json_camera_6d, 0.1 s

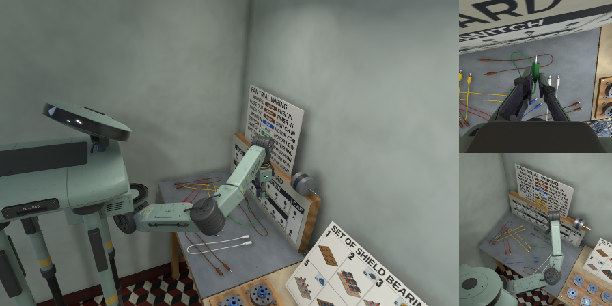R 143 182 1156, 4 88 48, 26 45 -85, 10. Base. Camera 867, 7 -89 -46
{"arm": {"position": [0.143, 0.182, 1.156], "rotation": [0.966, -0.159, 0.205, 0.255, 0.455, -0.853], "gripper": 0.010}, "base": [0.000, 0.000, 0.000]}

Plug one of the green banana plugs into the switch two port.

{"arm": {"position": [0.158, 0.184, 1.162], "rotation": [0.914, -0.235, 0.330, 0.403, 0.444, -0.800], "gripper": 0.000}, "base": [0.000, 0.000, 0.000]}
